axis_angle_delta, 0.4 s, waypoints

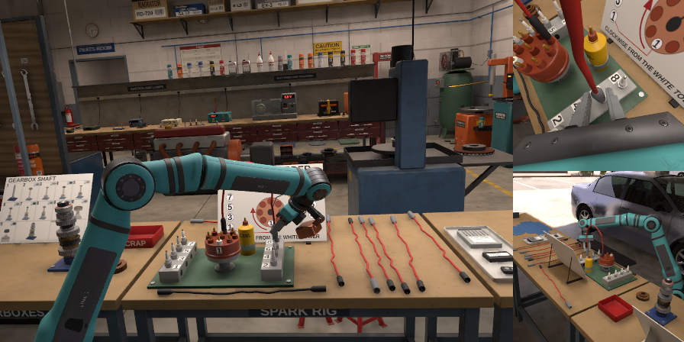R 672 -420 112, 10 65 -76, 99 -16 0, 27. Base. Camera -482 -851 598, 90 38 -22, 37 -92 -7

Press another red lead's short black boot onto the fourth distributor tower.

position: -0.9 -4.7 4.1; rotation: -0.81 0.15 -0.57 5.7
base: 0.0 0.0 0.0
